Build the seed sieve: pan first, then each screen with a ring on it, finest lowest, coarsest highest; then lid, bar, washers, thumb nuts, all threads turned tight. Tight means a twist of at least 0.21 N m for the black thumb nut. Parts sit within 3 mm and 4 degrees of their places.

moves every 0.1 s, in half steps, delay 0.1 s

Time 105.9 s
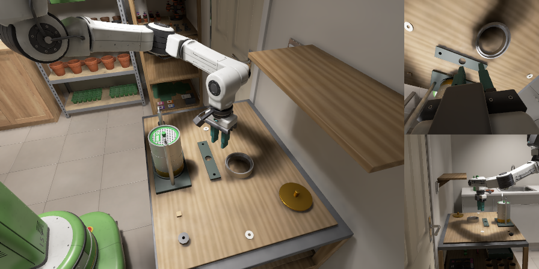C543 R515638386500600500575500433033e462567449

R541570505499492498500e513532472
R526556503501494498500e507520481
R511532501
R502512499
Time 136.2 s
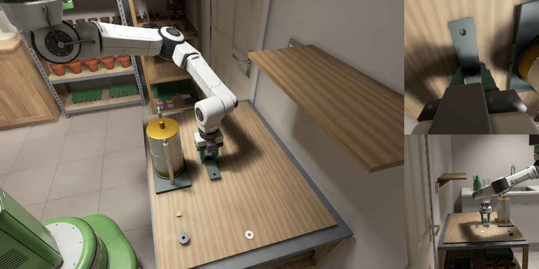C543 R504661389500600500403500475040e469575458

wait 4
R500472500e504478505
R498442499e503462512
R496414499e502448516
R493400498e500444516
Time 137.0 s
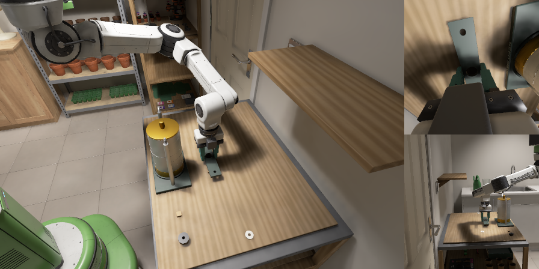C543 R504654389500600500403500475040e469568460

R486390495e498440517
R475388492e498434515
R466392491e495438514
R462394490e495438512
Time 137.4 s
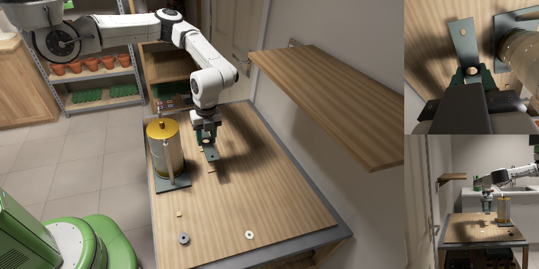C543 R500631388500600500403500475040e469555463

R455396488
R446400486
R437404484e493442504
R428418480e494444502
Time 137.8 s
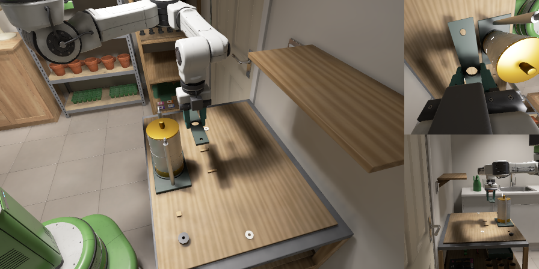C543 R492612386500600500403500475040e468546464

R417444477e499458496
R413472476e504476493
R426500479e510496491
R446516484e512504490
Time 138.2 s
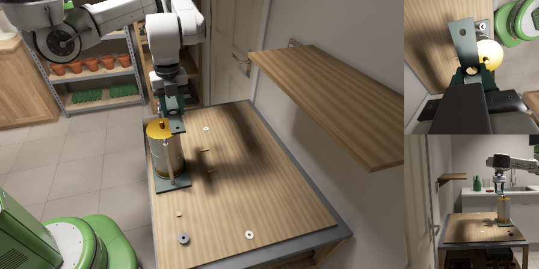C543 R475600381500600500403500475040e468537463

R473516491
R491506496
hold
R500498500
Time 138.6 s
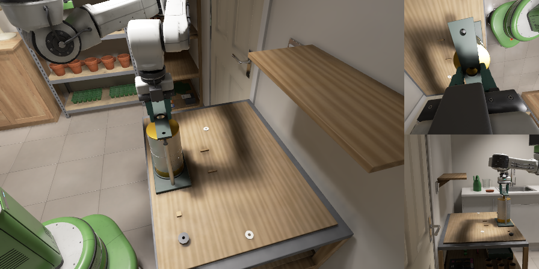C543 R468602379500600500403500475040e469537461

R500500500
R500510500
R499520498
R499524498
R498522501
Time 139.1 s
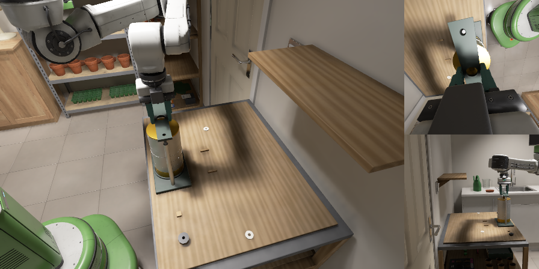C543 R468605379500600500403500475040e470540461

R500520500
R500518500
R500514500
R500512500500500500516
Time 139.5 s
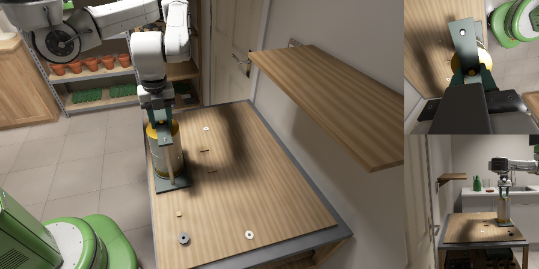C543 R468609379500600500403500475040e470542461

hold
hold
hold
hold
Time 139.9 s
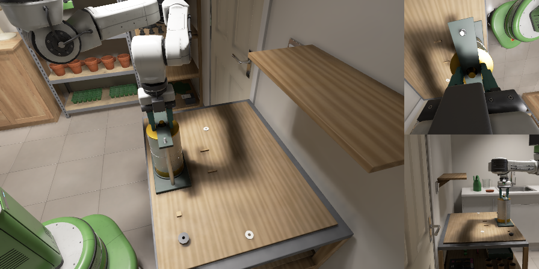C543 R468611379500600500403500475048e470543461

hold
hold
hold
R500474500500500500488
R503446497
